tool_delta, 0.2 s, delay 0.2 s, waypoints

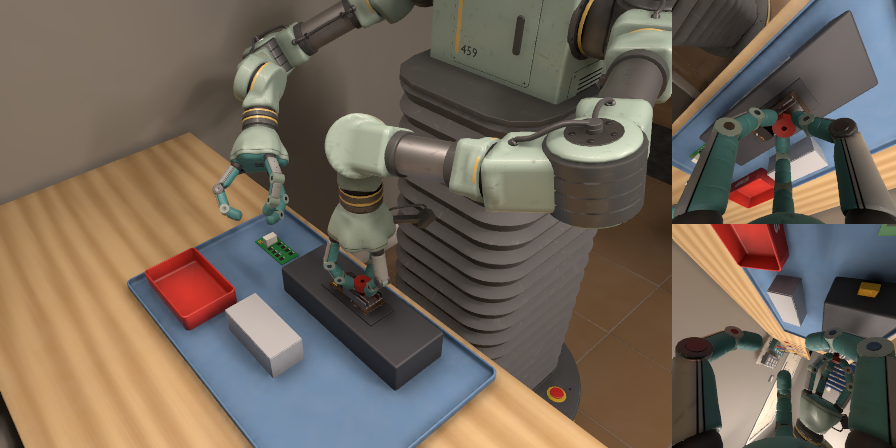R -149 570 740, -1 62 -79, 100 5 3, 52, tips 0 -34 135, 29 17 135, -29 17 135. L 15 619 640, 0 100 0, 52 0 -86, 21, tips 0 18 146, 16 -8 146, -16 -11 146. Base. Camera 725, -3 62 78, 100 4 0

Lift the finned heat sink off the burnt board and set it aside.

R500499500500500500501t500500500i500500500m500500500 L500500498500500372486t500488494i482506491m517512490 B500500500
